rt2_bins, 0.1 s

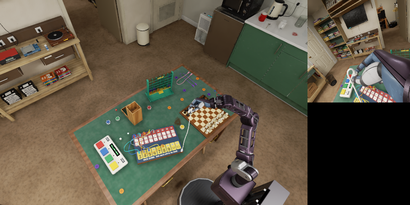R 484 -32 618, 12 89 -45, 99 -13 0, 1, tips 11 29 105, 14 49 106, 6 37 54, -8 35 48, -18 34 44. Base. Camera 201 506 1472, 44 -39 -81, -66 -75 0

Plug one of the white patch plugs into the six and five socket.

0 128 128 128 128 128 128 255 128 128 128 128 128 128 128 128 128 128 128 128 128 128 128 128 128 128
